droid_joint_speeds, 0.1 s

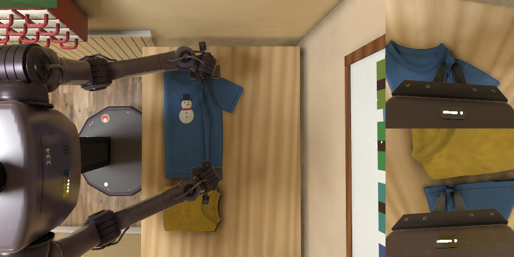R joints 13 -4 -21 65 -8 -78 -60, 481 -62 814, 0 1 -100, -100 0 0, 21. L joints 9 7 10 70 -28 -78 -73, 480 305 815, 1 0 -100, 100 0 1, 21. Torso joints 900. Base. Camera 457 69 2092, -2 3 -100, 100 -2 -2

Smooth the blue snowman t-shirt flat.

[-0.05, 0.02, -0.03, 0.07, 0.01, 0.01, 0.01, 0.83, -0.04, -0.01, 0.01, 0.05, -0.01, 0.00, 0.00, 0.83, 0.000, 0.000, 0.000, 0.00]
